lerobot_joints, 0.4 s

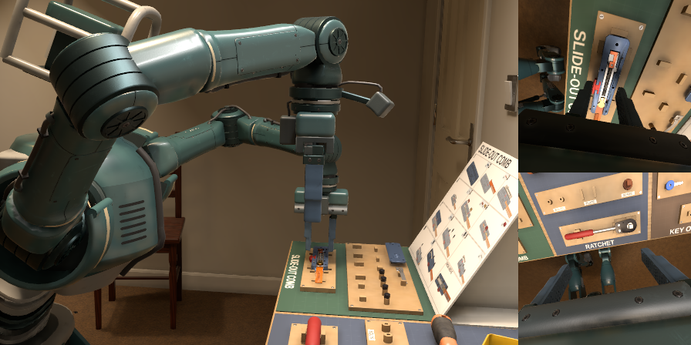R joints 144 39 -117 95 -50 98 -132, 414 -202 251, 0 0 -100, 0 -100 0, 110. L joints 114 58 -112 107 102 -85 -47, 440 279 49, 0 -1 -100, 100 -5 0, 37. Torso joints 255. Base. Camera 403 -1007 432, -7 98 -18, 100 8 2
{"right_j1.pos": 143.6, "right_j2.pos": 39.4, "right_j3.pos": -116.8, "right_j4.pos": 94.6, "right_j5.pos": -50.1, "right_j6.pos": 97.9, "right_j7.pos": -131.8, "right_grip.pos": 100, "left_j1.pos": 114.3, "left_j2.pos": 57.9, "left_j3.pos": -111.9, "left_j4.pos": 106.7, "left_j5.pos": 102.2, "left_j6.pos": -85.2, "left_j7.pos": -46.8, "left_grip.pos": 33, "t1.pos": 255.5, "forward.pos": 0.0, "left.pos": 0.0, "turn_left.pos": 0.0}

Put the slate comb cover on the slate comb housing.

{"right_j1.pos": 143.6, "right_j2.pos": 39.3, "right_j3.pos": -116.8, "right_j4.pos": 94.6, "right_j5.pos": -50.1, "right_j6.pos": 97.9, "right_j7.pos": -131.8, "right_grip.pos": 100, "left_j1.pos": 110.2, "left_j2.pos": 47.7, "left_j3.pos": -112.1, "left_j4.pos": 80.8, "left_j5.pos": 104.5, "left_j6.pos": -85.5, "left_j7.pos": -62.7, "left_grip.pos": 37, "t1.pos": 255.5, "forward.pos": 0.0, "left.pos": -0.1, "turn_left.pos": 0.0}
